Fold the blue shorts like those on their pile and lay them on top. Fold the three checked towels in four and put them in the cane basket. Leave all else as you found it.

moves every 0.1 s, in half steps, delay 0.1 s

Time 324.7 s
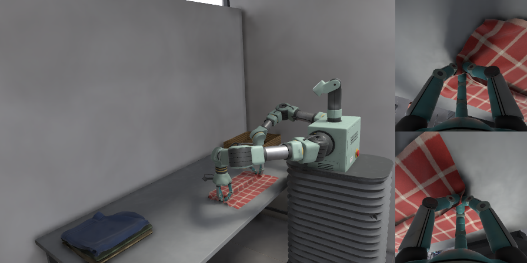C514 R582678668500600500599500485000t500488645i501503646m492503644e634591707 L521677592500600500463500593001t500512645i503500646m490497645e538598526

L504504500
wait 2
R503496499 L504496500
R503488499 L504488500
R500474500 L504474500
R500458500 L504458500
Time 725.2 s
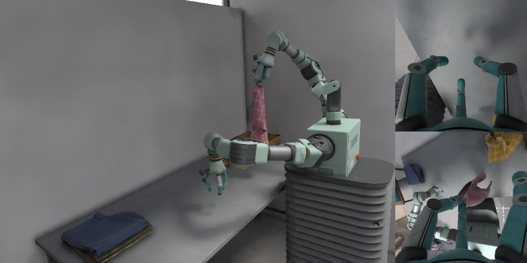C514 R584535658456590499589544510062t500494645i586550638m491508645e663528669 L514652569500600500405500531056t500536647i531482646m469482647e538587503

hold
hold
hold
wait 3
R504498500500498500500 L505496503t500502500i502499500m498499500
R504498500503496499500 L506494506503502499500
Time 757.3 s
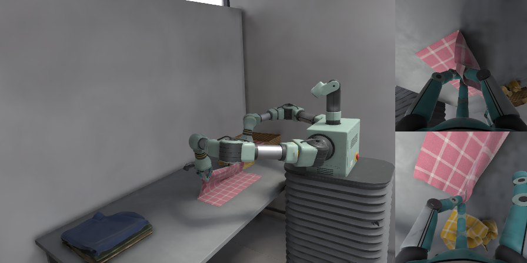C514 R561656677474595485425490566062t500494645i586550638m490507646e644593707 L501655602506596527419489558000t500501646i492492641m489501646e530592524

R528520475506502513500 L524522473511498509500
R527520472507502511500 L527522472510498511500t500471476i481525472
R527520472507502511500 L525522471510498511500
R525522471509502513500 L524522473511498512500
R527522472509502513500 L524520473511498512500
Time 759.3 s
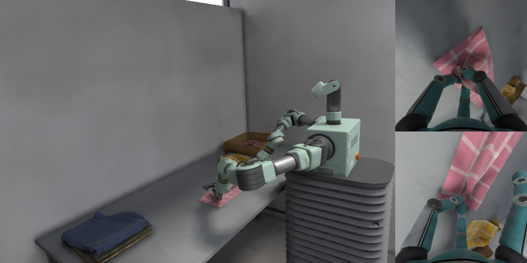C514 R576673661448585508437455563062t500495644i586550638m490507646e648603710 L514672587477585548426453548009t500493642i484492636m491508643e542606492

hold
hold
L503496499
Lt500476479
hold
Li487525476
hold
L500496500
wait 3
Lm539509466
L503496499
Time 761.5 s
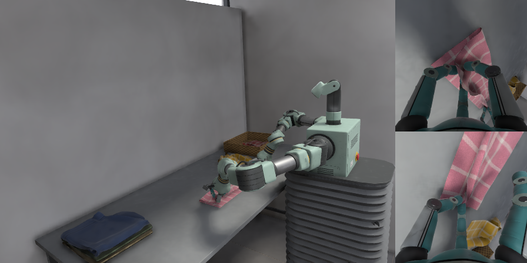C514 R576673661448585508437455563062t500495644i586550638m490507646e648603710 L513672587477585548426453548036t500527646i519486646m475489646e542606492

L501494503t500500499i503500500m500498500
L501492498t500495500
L501492491m502502500
L502490485t500499501
L502490482i499500500
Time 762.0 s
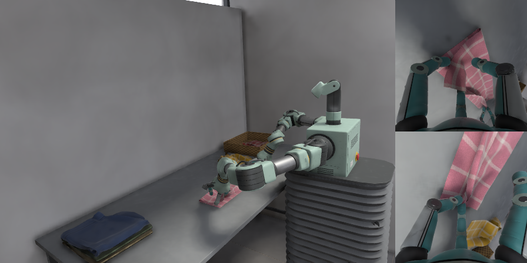C514 R576673661448585508437455563062t500495644i586550638m490507646e648603710 L513671586477585548426453548047t500531646i528484647m473484647e543606491

L503490480
L502490482
L503490483
L502490482
L503486476
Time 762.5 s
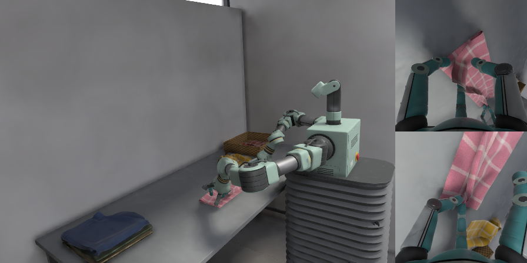C514 R576673661448585508437455563062t500495644i586550638m490507646e648603710 L513670583477585548426453548047t500531647i527484647m473484647e545606488

L501480468
L503476462
L502474459
L502474459
L502474459
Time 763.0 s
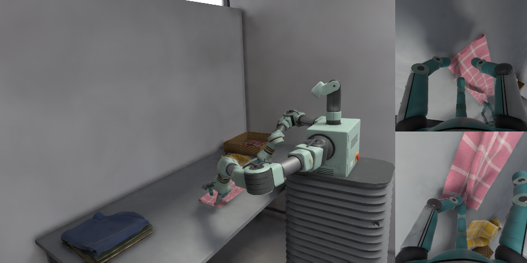C514 R576673661448585508437455563062t500495644i586550638m490507646e648603710 L512666576477585548426453547047t500531647i527484647m473484647e550606481

L502474459
L503474462
L503480473
hold
hold
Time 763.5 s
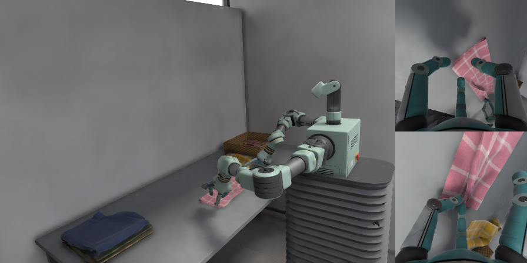C514 R576673661448585508437455563062t500495644i586550638m490508646e648604710 L512662569477585548426453548047t500531647i527484647m473484647e555607476

hold
Rt500492501i495496504m495501500
Rt500483502i486492508m489505500
Ri487492507m489506500
Ri489494505m487507501
Ri491495502m487507501
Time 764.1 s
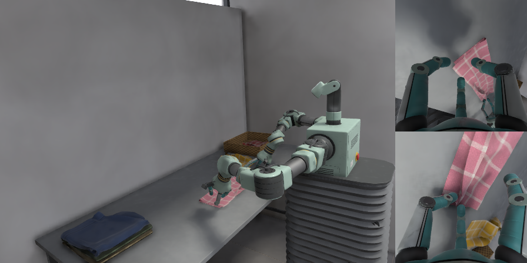C514 R576673661448585508437455563070t500479646i573542645m480512646e648604710 L512662568477585548426453548047t500531647i527484647m473484647e555607476

Ri492495502
Ri492496501
Ri492495500
Ri493496500
Ri493496500
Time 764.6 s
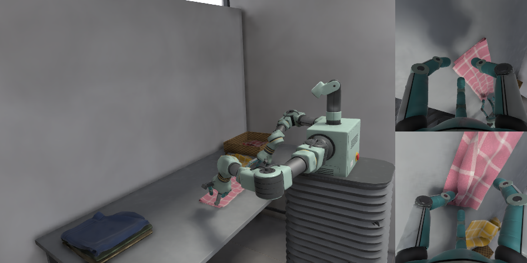C514 R576673661448585508437455563069t500478646i560535647m469518647e648603710 L512662568477585548426453548047t500531647i527484647m473484647e555607476

hold
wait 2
R504498500501500498500
R505496503499500497500
R507494504499500494500
R506492506498500492500
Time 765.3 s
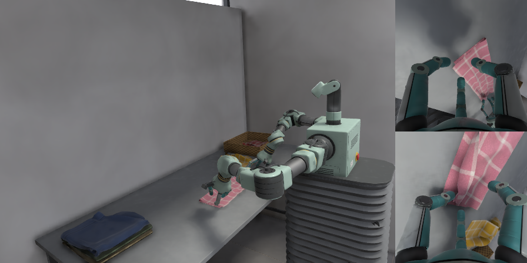C514 R576673661449585508436456563065t500478646i555532647m469518647e648603710 L512662568477585548426453548047t500531647i527484647m473484647e555607476

R506492509499500490500
R508492510500500488500
R507492511499500487500
R509492513498500485500
R509492513497500482500
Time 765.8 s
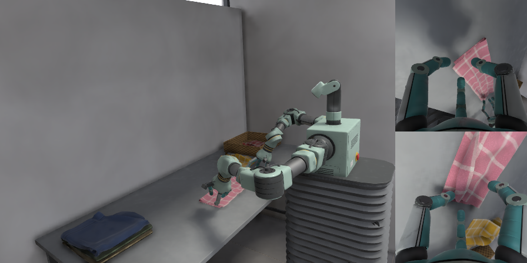C514 R577672663455589507433461564065t500478646i555532647m469518647e648600710 L512662568477585548426453548047t500531647i527484647m473484647e555607476

R509492513497500479500
R506492513497500479500e490476494
R504494512497500479500e488478493
R504496512498500477500e481476488
R501498513498500477500
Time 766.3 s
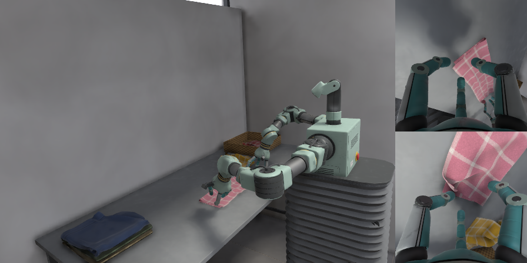C514 R578671666468595505429472564065t500478646i555532647m469518647e646595709 L512662568477585548426453548047t500531647i527484647m473484647e555606476

R501498513497500475500
R499498513496500476500
R497498512496500476500
R497500512498500477500
R495500511499500476500
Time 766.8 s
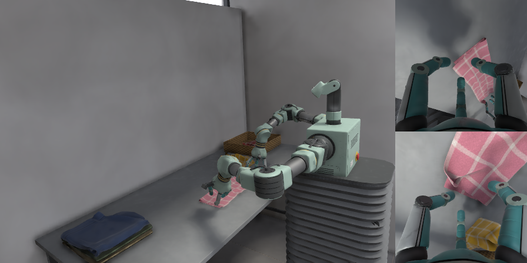C514 R578672668485599503425486565065t500478646i555532647m469518647e641592706 L512662568477585548426453548047t500531647i527484647m473484647e555606476

R497500508499500476500
R499500506499500478500
R502500501499500483500
R504502498500500486500
R508504495501500487500
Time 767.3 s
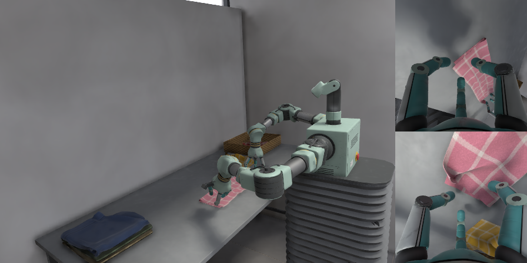C514 R578672669500600502424498565065t500478646i555532647m469518647e636591702 L512662568477585548426453548047t500531647i527484647m473484647e555606476

R509504494503500488500
R513502491503500488500
R514500490
R517498487
R521498485
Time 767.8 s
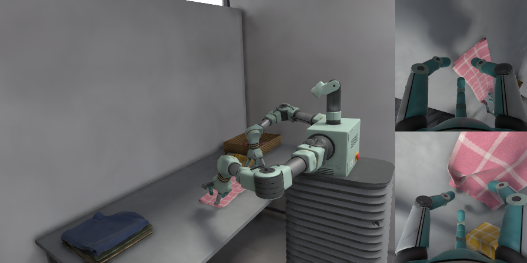C514 R580673668508600503424504565065t500478646i555532647m469518647e633591700 L512662568477585548426453548047t500531647i527484647m473484647e555606476

R525498483
R529498480
R530498479
R530498479
R530496479
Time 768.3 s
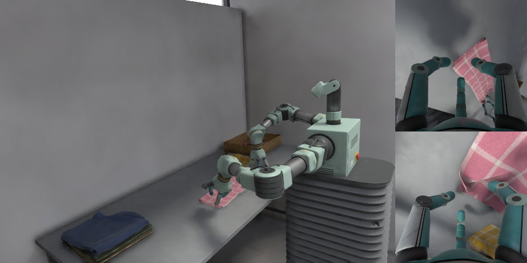C514 R585673664508600504424504565065t500478646i555532647m469518647e634590701 L512662568477585548426453548047t500531647i527484647m473484647e555606476

R529496480
R529496480
R526498481
R526498481
R523498482
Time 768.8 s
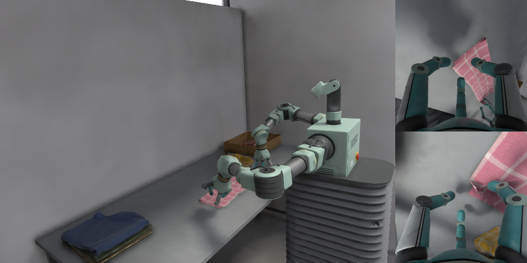C514 R590673660508600504424504565065t500478646i555532647m469518647e635590702 L512662568477585548426453548047t500531647i527484647m473484647e555606476

R522496483
R520496487
R519496488
R516498489
R515498491
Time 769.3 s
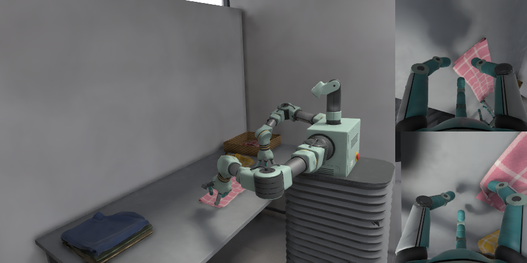C514 R593673657508600504424504565065t500478646i555532647m469518647e636590702 L512662568477585548426453548047t500531647i527484647m473484647e555606476

R511498493
R510498495
hold
hold
hold
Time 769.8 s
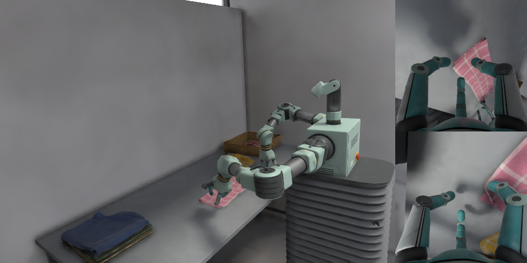C514 R595673656508600503424504565065t500478646i555532647m469518647e636590702 L512662568477585548426453548047t500531647i527484647m473484647e555606476

hold
R503494499500502500500 L501494498
R503490499500506500500 L502490497498500499500
R502486501500508500500 L500486496497500498500
R502484501501512503500 L501484494496500495500
R500480500501514503500 L500482493494500494500
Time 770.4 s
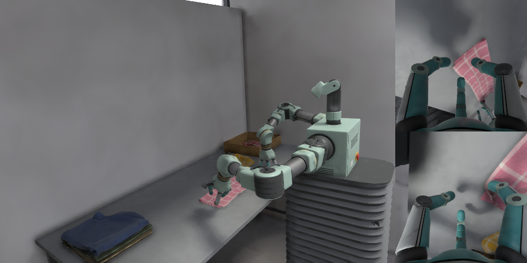C514 R595671656508600503426504568065t500478646i555532647m469518647e636589702 L512661568478586547425454548047t500531647i527484647m473484647e555606476

R500478500501516503500 L500480493493500493500
R500474500501518503500 L498478492493500493500
R500474500501522503500 L498476492491500492500
R497476501501528503500 L499474490491500492500
R496478500502532501500 L499474490491500492500
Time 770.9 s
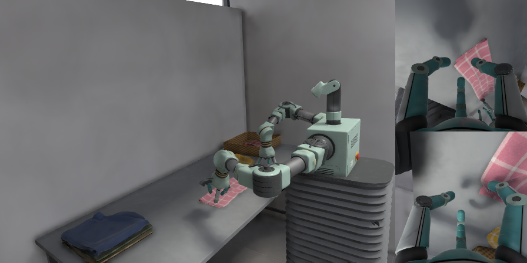C514 R595667656507600503436502577065t500478646i555532647m469518647e638587702 L512657566482589542423461550047t500531647i527484647m473484647e553605478

R493480500502538501500 L498472492491498492500
R490480501503544499500 L500472493491498492500
R487480501503548499500 L499472494491498492500
R485480502501548498500 L500474493491498492500
R485482502500548500500 L499474494491498492500
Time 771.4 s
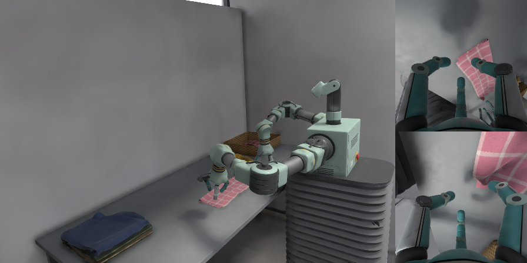C514 R592663656508600502462501592065t500478646i555532647m469518647e637586702 L511652564487592536420469552047t500531647i527484647m473484647e551603480

R483484501502548501500 L499476494490498494500
R480484502502548501500 L500476496490498494500
R478484501503548499500 L500476496492498495500
R477486502503548499500 L499476494493498493500
R477488502503548499500 L500478496491498492500e486484519
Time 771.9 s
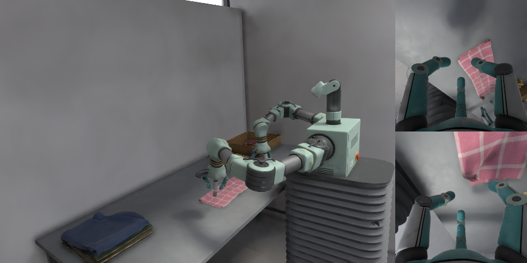C514 R588660656508600501495500600065t500478646i555532647m469518647e635586701 L510648563491595530418475552047t500531647i527484647m473484647e549601483

R477488502503548499500 L499480497491498492500e485482521
R477488502503548499500 L501480498491498492500e485482521
R477490502502548501500 L501482498491498492500e486480522
R477492502502548501500 L501482498491498492500e485486521
R477494502502548501500 L501484498491498492500e486484522
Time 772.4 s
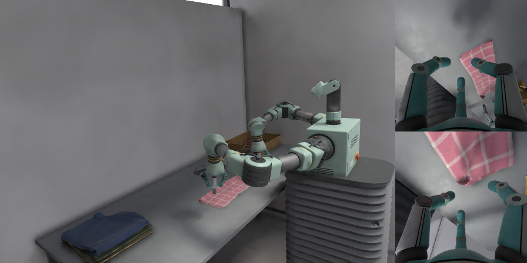C514 R582659657509600499528498596065t500478646i555532647m469518647e633588699 L510645562496597524416484552047t500531647i527484647m473484647e546598486

R480494502503548499500 L503482499492498495500
R480498502504550498500 L504486498492498495500
R480498502504550498500 L504486498
R478500501504550498500 L503486499494498499500
R478502501504550498500 L504488500
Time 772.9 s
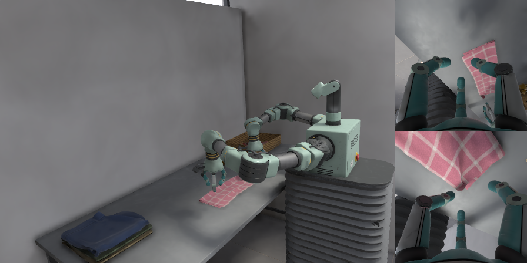C514 R578659657510600498559496581065t500478646i555532647m469518647e630589697 L510643561500598520415489552047t500531647i527484647m473484647e545596489

R481504500505548496500 L504486500494498499500
R480504502505550496500 L504486500
R480506502505548496500 L504486500494498499500
R480508502504550498500 L504488500
R480508502504550498500 L506488499494498501500
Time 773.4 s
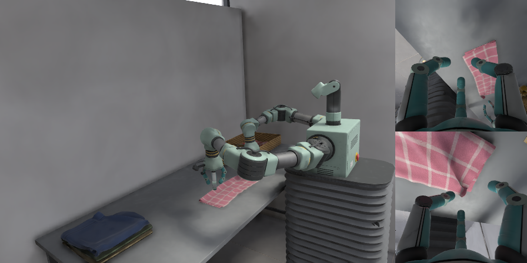C514 R573660657512599498582491556065t500478646i555532647m469518647e626591695 L511641561500599516414492551047t500531647i527484647m473484647e544594491

R480510502504550498500 L506490499496500500500
R480512502505550496500 L506490499494500499500
R480514502505548496500 L504490500494500499500
R480514502505548496500 L503490499
R483516501504546498500 L503492499496498500500
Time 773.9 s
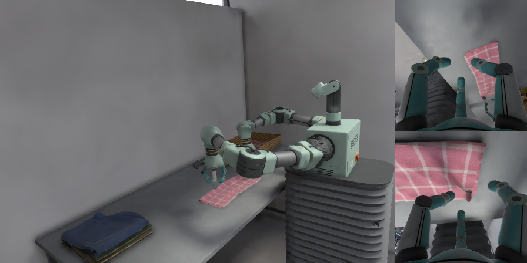C514 R568663657514599496596488524065t500478646i555532647m469518647e623594692 L511639561501599512414494551047t500531647i527484647m473484647e543593492

R483514501504542498500 L503492499496498500500
R485514502504538498500 L504492500496498500500
R486512500502534497500
R488512500501532498500 L504494500497500501500
R490510501501528498500 L504496500497500501500
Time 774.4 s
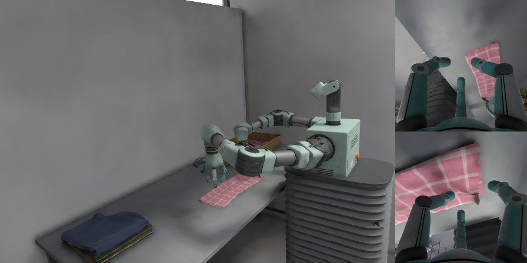C514 R565666657515599494599485497065t500478646i555532647m469518647e620598690 L511639561501599510414496550047t500531647i527484647m473484647e542592493

R493508500503522499500
R494506501503518499500 L504496500498500499500
R497504501502514501500 L503496499498500499500
hold
R500500500500504500500
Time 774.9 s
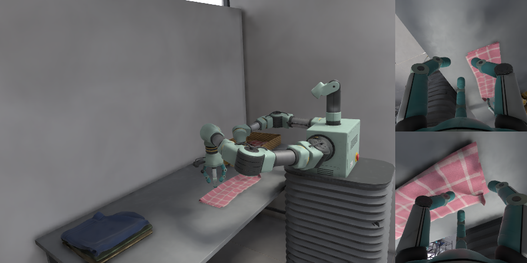C514 R563668658514599494598485484065t500478646i555532647m469518647e619600689 L511638561501600509414497550047t500531647i527484647m473484647e542592494

hold
hold
hold
Rt500509500i494496500m490506500
Rt500518498m481511500
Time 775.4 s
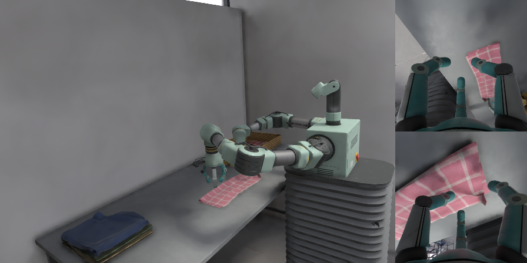C514 R563668658515599494597484484064t500480647i554531647m467519647e619600689 L511638561501600509414497550047t500531647i527484647m473484647e542591494

Rt500518497i495497500
hold
hold
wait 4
R503504499
R499518497
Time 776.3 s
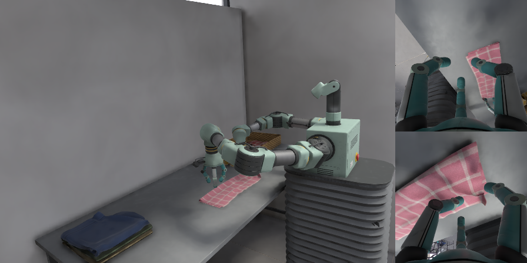C514 R563668658515599494597485484062t500498644i549528647m450529647e619600689 L511638561501600509414497550047t500531647i527484647m473484647e542591494

R497530498
R495538497
R495540497
R496540495
R497536498
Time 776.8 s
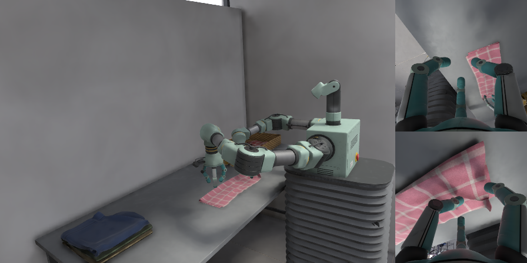C514 R562675657515599494597484484062t500498644i549528647m450529647e617605688 L511638561501600509414497550047t500531647i527484647m473484647e542591494

R499526497
R503518499
R506514499
R504512500
R504508500
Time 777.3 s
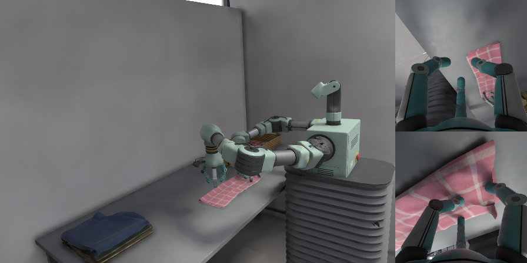C514 R561678657515599495597484484061t500499643i550529646m450529647e616606687 L511638561501600509414497550047t500531647i527484647m473484647e542591494

R504506500
hold
hold
hold
Rt500503498i483489501
Ri489493504
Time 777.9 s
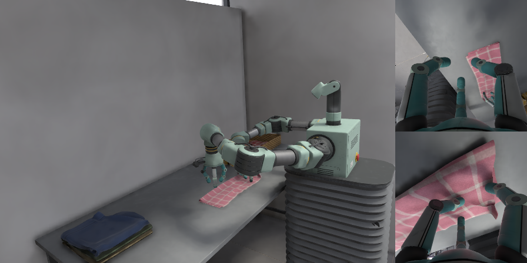C514 R561678657515599495597484484060t500500642i549529646m450529647e616606686 L511638561501600509414497550047t500531647i527484647m473484647e542591494

Ri484490501
Ri484489500
Ri482489499
Ri485489500
Ri486490500
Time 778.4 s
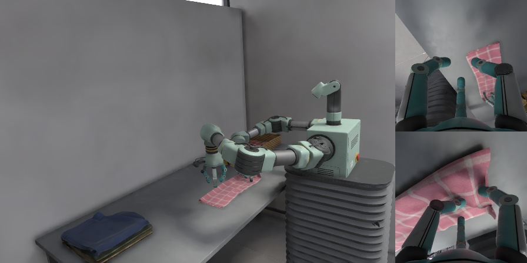C514 R561678657516599495597484483051t500502640i534522647m450529647e616606686 L511638561501600509414497550047t500531647i527484647m473484647e542591494

Ri487490499
Ri487490499
Ri487490498
Ri488490498
Rt500503496i488490497
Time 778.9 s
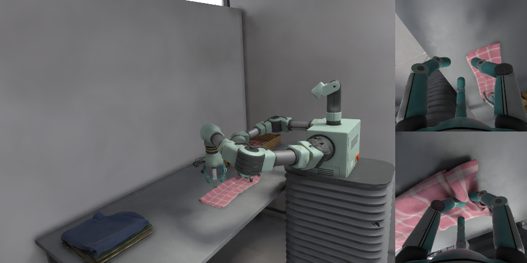C514 R561678657515599495597484484038t500502641i517513645m450529647e616606687 L511638561501600509414497550047t500531647i527484647m473484647e542591494

Ri488490497
Rt500503496i488490497
Ri488490496
Ri487490495
Rt500503498i487489494
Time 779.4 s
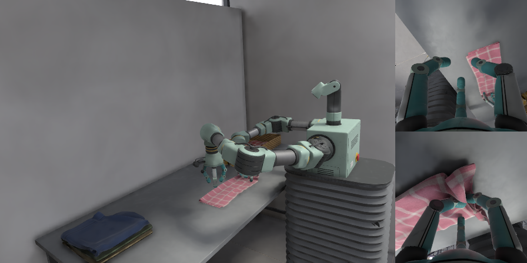C514 R561678657515599494597484484034t500502639i512510645m450529647e616606687 L511638561501600509414497550047t500531647i527484647m473484647e542591494

Rt500504497i487489494
Rt500505495
Ri486489494
R502498501500500500500
R503496499499500502500t500506495
R504492498500500504500
R504480498499500506500t500506495
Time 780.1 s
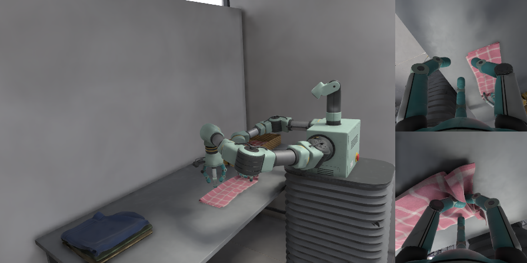C514 R561677657515599494597485484033t500501638i511510646m450529647e617606687 L511639561501600509414497550047t500531647i527484647m473484647e542591494

R504466498499500509500
R502454497499500509500i487489492
R500450496500500507500t500506496
R499450494501500506500
R498450492501500506500
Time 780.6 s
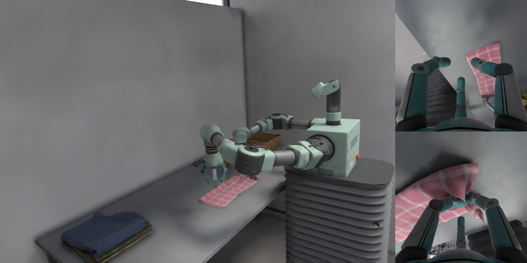C514 R561670656510599494598490484033t500501638i511510646m450529647e619601689 L511638561501600509414497550047t500531647i527484647m473484647e542591494

R496452491503500507500t500505496
R496452491503500507500t500505497
R496452488503500507500
R494454487
R494460487502500504500t500504498
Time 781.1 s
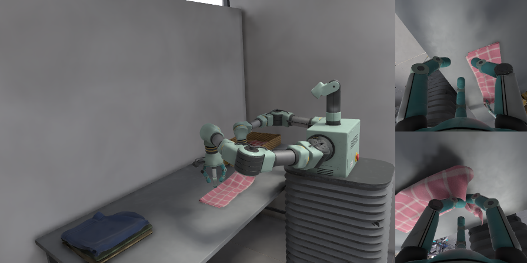C514 R559661654505600496598494484033t500502638i511510647m450529647e619595688 L511638561501600509414497550047t500531647i527484647m473484647e542591494

R496470491501500503500
hold
Rt500506495
hold
hold
hold
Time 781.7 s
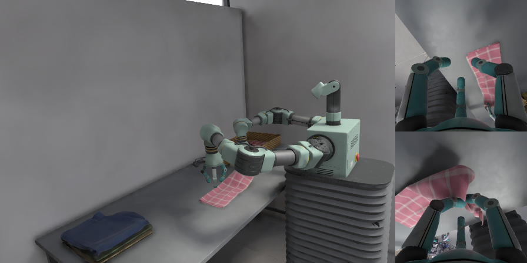C514 R558657653504600497599495484033t500501638i511510646m450529647e619593688 L511638561501600509414497550047t500531647i527484647m473484647e542591494

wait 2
R503492499
R503488499502500501500
R501482498t500505496
R501478498501502503500
R501474498501502503500
R501470498t500505497
